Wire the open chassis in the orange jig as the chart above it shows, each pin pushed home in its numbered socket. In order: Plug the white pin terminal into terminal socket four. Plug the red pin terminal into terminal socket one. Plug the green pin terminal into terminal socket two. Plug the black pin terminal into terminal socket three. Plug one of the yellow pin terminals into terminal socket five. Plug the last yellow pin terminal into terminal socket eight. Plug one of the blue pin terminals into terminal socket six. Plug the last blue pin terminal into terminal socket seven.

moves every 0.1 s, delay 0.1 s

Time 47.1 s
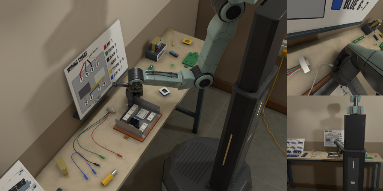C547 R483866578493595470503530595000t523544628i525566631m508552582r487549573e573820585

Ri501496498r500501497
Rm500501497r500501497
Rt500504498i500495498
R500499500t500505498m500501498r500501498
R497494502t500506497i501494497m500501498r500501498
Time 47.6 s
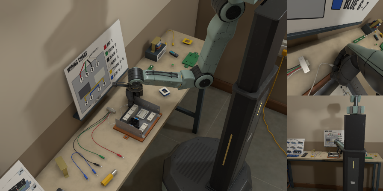C547 R483866578493595470503530595000t523544629i525566631m508553578r487551569e573820585

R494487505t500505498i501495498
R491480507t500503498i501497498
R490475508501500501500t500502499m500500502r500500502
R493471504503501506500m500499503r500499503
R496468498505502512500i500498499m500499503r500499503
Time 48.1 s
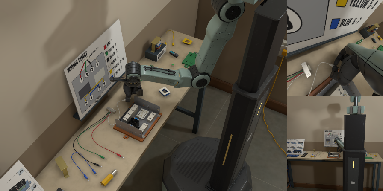C547 R479854582489595472502529596000t523544629i525566631m508553578r487551569e568819584

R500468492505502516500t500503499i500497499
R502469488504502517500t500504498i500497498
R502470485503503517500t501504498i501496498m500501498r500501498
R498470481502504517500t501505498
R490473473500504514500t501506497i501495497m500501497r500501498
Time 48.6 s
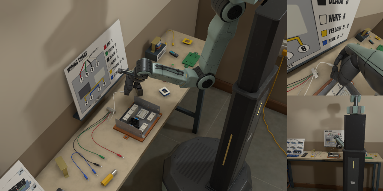C547 R478838576462590480500522598000t523544629i525566631m508553578r487551570e576821584

R482477465499505510500r500500498
R476485460498506505500i501494497
R473492457498506502500t501504498i501496498
R472499456500505502500t500503499i500497499m500500501r500500501
R475505455501504504500m500499502r500500502
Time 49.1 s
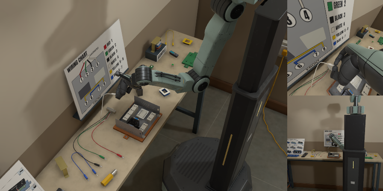C547 R464829554448584485508523597000t523544629i525566631m508554576r487551567e560816571

R481512455502502507500t501504498i501496498
R488516456503501508500t501505498
R495514458502500505500t501506497i501495497m500501499r500500499
R501509460501499501500m500501498
R505500462503500498500i501494497
